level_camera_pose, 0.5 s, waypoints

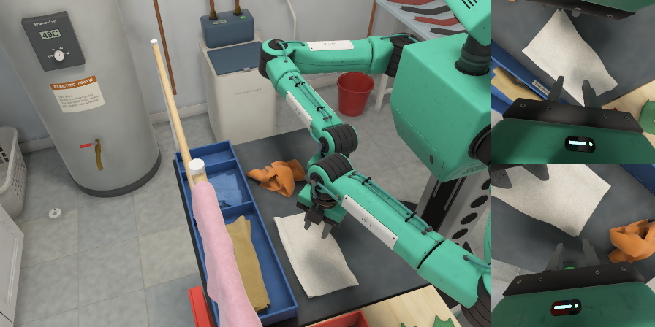R 173 846 691, -9 100 0, -82 -7 57, 38. L 140 829 573, -6 100 0, 81 5 -58, 38. Base. Camera 923, -3 71 70, 100 5 0
R543712423491600500418493557038 L535707393494600500581505442038 B500500500

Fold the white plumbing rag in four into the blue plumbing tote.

R539720422497600496461503592038 L517718412503600498538497408038
